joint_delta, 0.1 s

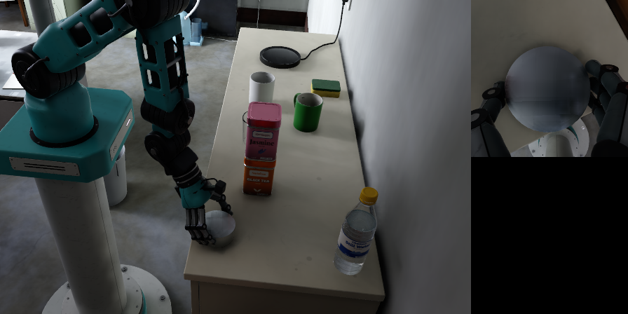R joints 25 48 137 -1 -37 90, 425 -186 30, 49 -22 -85, -42 -91 -1, 83, tips 0 -52 122, 19 42 123, 0 46 123, -19 42 123. Camera 508 -861 784, -5 77 -63, 99 10 4

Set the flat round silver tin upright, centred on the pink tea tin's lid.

R500500500500500500497t500505500i500498500m500498500r500497500
